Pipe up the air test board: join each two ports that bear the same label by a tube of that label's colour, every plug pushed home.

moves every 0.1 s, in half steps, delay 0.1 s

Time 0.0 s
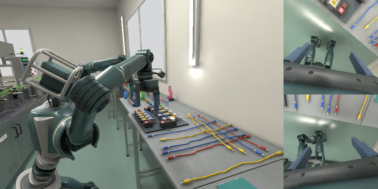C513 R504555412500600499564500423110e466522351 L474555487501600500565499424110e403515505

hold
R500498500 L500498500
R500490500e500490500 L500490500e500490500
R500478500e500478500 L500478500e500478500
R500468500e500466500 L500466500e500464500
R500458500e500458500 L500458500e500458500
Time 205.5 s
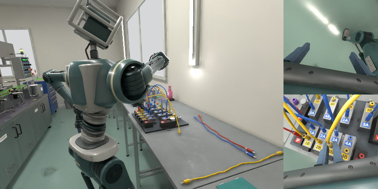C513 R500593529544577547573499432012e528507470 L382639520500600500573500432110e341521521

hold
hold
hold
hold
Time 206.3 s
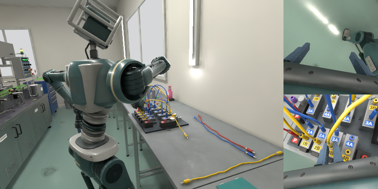C513 R501597529544577547574499432012e529512470 L382639520500600500573500432110e341521521

R502506500
R502504502
R500508502
R500514500
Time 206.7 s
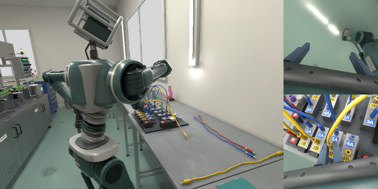C513 R501599529544576547574500432012e530515470 L382639520500600500573500432110e340521521

R502512498500500498500
hold
hold
R502510500
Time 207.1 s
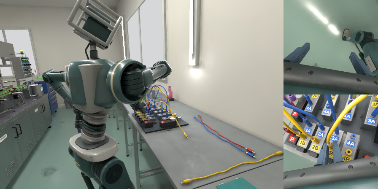C513 R501600529544576548574499433012e530517470 L382639520500600500573500432110e340521521

R500518500e506524498
R500526500e506536498
R502532500e506538496
R502528498
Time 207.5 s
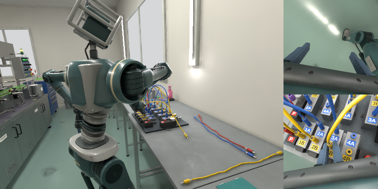C513 R501602529545575548574499432013e531520470 L382639520500600500573500432110e341521521

R502526498
R500514498
R500502498
R500498498
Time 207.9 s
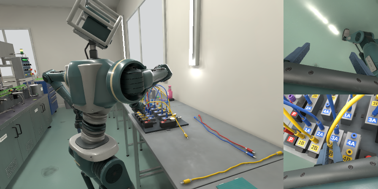C513 R501602529546575549574499432012e531522470 L381639520500600500573500432110e341521522

hold
hold
hold
R500498498498500500511
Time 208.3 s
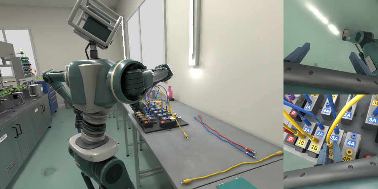C513 R501602529544576548574499433012e532521469 L382639520500600500573500432110e341521521

hold
hold
hold
R498496498
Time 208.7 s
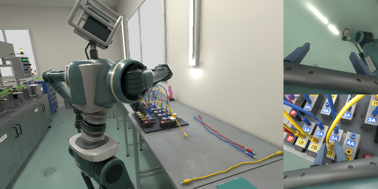C513 R501602529544576547574499433023e532521469 L382639520500600500573500432110e341521521

R487472485500500502500
R475446469496496504500
R482440453486484511503e535448471
R496454446473470521504e560448448
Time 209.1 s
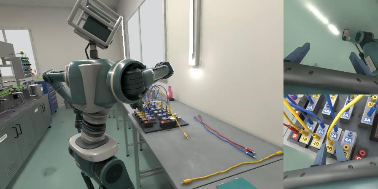C513 R498595525542578546576499434024e533518468 L382639520500600500573500432110e341521521

R522478445465462525500e575462431
R542498444459458526500
R567510437455458524500
R583512429455458520500
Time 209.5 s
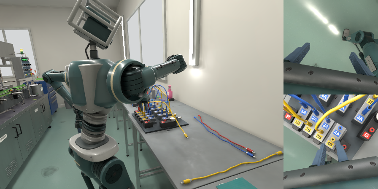C513 R503591513516594531590499457027e547510455 L382639520500600500573500432110e341521521

R599514420453458516500
R605514418453458512500e541504430
R609514418450458508500e526504451
R607512424448460504500e513506475
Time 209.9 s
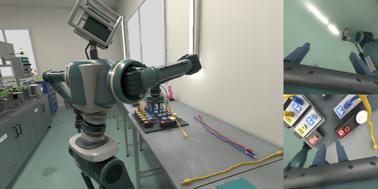C513 R524594497501600501599499485027e559510438 L382639520500600500573500432110e341521521

R605512430446462502500e502512500
R605514436446462498500e495514514
R605520440444462494500e487518533
R598528444446466490500
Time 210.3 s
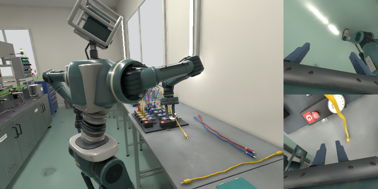C513 R546596482504593465599500512027e561512435 L382639520500600500573500432110e341521521

R576536455460474490500
R551542466474482491500
R525530483488490494500
R508512494
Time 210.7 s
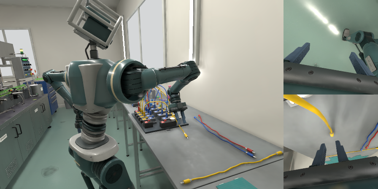C513 R560604474516581444596500528027e559518441 L382639520500600500573500432110e341521521

hold
hold
R502512494500504500500
R507528486500506500500
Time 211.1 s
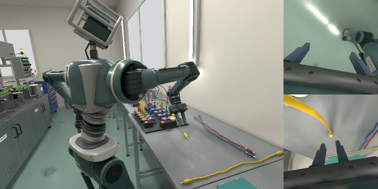C513 R560604473517581443596500529027e558519441 L382639520500600500573500432110e341521521

R509542478500508500500
R511546476500510500500e509542482
R511550474500510500500
R509550472500508500500
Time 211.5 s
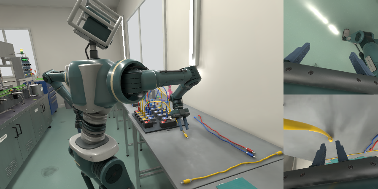C513 R562613469513580442597500522027e560525439 L382639520500600500573500432110e341521521

R507538478
R505526486
R502514492
hold
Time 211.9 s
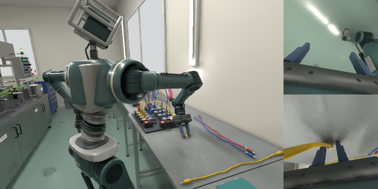C513 R564620465512581442598500520027e560530437 L382639520500600500573500432110e341521521

hold
hold
R500504498498500500473
hold
R500504498500500500500
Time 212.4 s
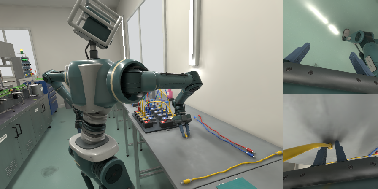C513 R564620465512580442598500520019e560531437 L381639520500600500573500432110e341521521

hold
hold
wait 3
R500472502508500502500
R500442510520500503500
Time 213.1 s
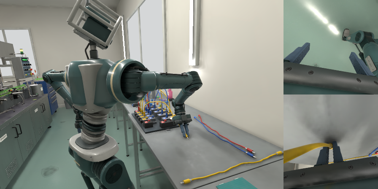C513 R563620465512580442598499520012e560531437 L382639520500600500573500432110e341521521

R499426534536498507500e526440445
R494434554548496510500e520448443
R493442576556496512500e516462445
R492448592558496512500e512480452
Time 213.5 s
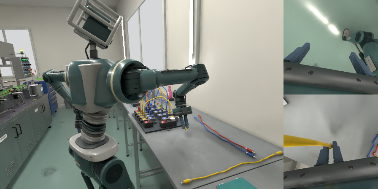C513 R563607471509592462598499521012e565520427 L382639520500600500573500432110e341521521

R492446606557494514500e507490468
R491444612557492514500e505496478
R494446606557494514500e505502478
R494452594557496514500e505510476
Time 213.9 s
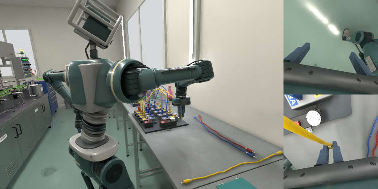C513 R561596492500600502597500525012e567517420 L382639520500600500573500432110e341521522

R495460582555496516500
R491470578555496516500
R491496578553496514500
R489524578549496514500
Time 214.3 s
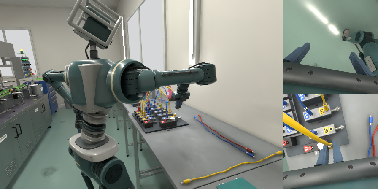C513 R559587510488591541596500528012e568521414 L382639520500600500573500432110e341521521

R490546558532498509500
R493552532514500505500
R495536514
hold
